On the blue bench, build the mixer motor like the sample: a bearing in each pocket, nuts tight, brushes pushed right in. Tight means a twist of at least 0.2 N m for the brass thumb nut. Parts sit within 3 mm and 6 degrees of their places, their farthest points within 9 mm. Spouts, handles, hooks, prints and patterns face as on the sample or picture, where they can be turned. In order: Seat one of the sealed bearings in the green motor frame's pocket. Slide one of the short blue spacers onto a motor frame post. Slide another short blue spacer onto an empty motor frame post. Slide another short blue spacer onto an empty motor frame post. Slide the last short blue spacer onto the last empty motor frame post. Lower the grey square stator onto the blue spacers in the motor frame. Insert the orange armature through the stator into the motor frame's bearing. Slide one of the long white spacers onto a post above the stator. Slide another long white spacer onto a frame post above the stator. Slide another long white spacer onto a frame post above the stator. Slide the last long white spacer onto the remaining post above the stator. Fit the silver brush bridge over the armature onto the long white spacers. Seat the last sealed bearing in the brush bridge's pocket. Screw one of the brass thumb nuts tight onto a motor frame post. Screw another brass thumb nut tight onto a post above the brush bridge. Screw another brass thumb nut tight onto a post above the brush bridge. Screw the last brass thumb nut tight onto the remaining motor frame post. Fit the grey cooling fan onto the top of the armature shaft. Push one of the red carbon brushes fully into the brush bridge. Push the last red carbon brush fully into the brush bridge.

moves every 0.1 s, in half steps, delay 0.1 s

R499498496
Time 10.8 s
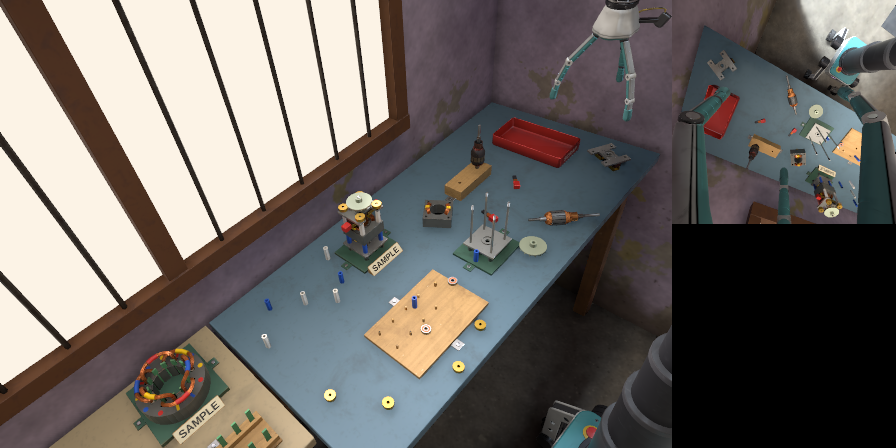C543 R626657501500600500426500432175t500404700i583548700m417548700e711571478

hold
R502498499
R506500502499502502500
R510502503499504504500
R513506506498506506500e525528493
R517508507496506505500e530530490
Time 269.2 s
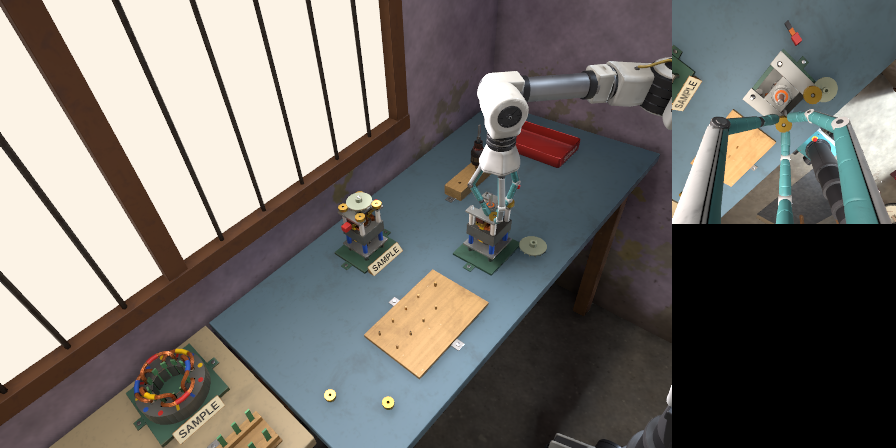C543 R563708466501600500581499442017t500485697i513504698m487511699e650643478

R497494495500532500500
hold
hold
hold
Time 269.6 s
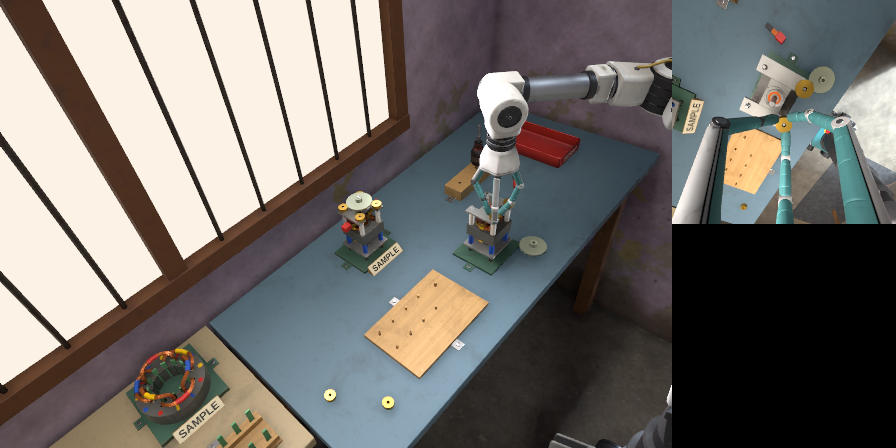C543 R563708466501600500566499425018t500485697i513504698m487511699e650643478

R497492495t501514495i475497491m520478489
R497488495t500505499i491501498m506491498
R497476495t500499500i500501500m499500500e504486499
R497462491t500499500i500502500m498500500
R481456472t500498499i500502499m498500499
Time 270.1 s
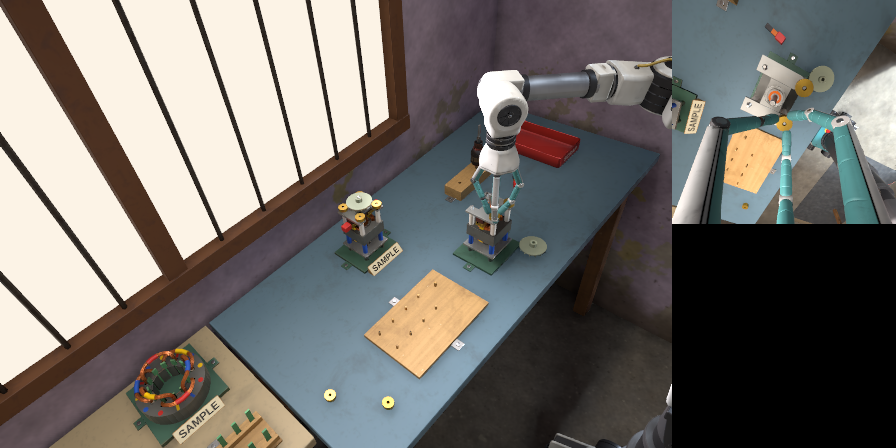C543 R563706466500600500566500425019t500485698i515504699m487512699e650643478

R463470447t500493500i506505500m494502500
R438496421t500492502i507507501m493502501
R423522400m494501501
R414540389t500497501i503504501
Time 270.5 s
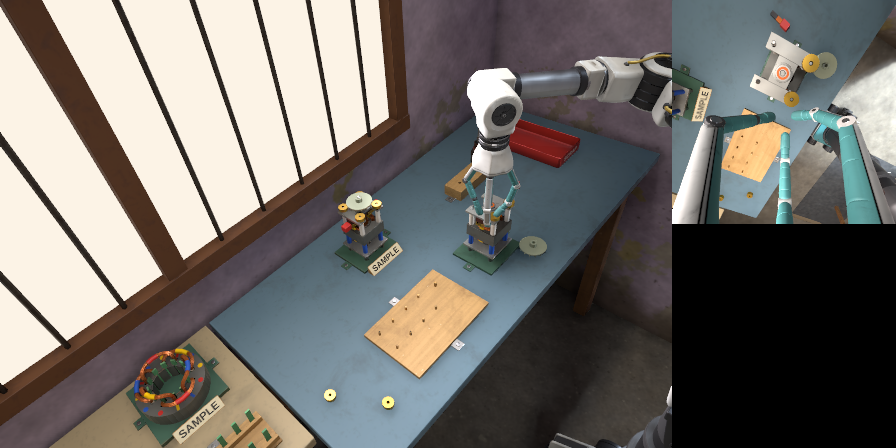C543 R556702456500600500565500424033t500477699i520510699m481513699e643639478

R413548385
R413548385t500499500
R413550385e391518466
R413550387
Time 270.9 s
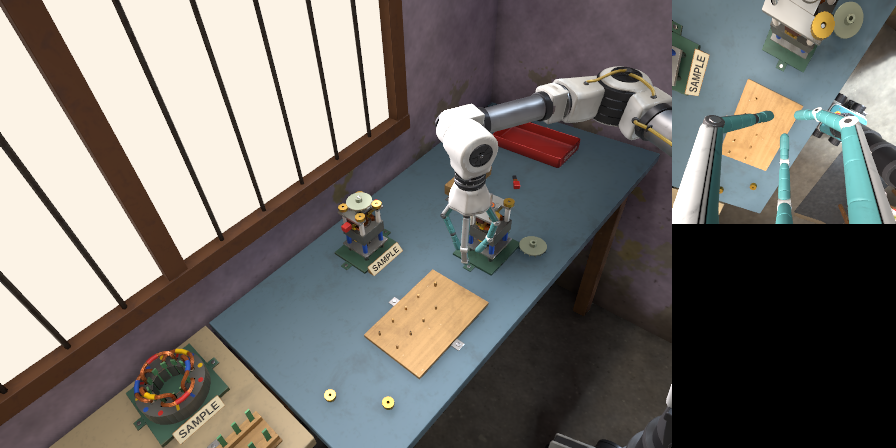C543 R540710437501600500565499424037t500475699i522512699m479513700e622642474

R413550387m499499500
R413550385
R413550387m499500500
R413548387
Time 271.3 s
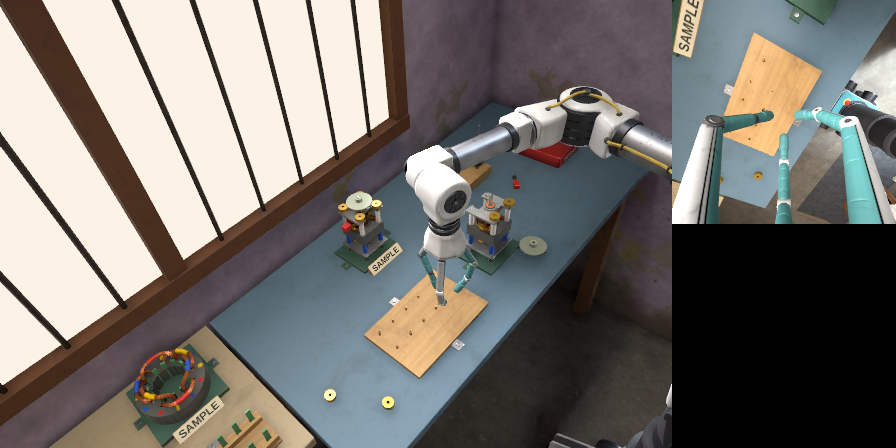C543 R525719418501600500565499424037t500475699i522512699m478512700e602646465

R413550385
R413550385
R413550387
R414548387
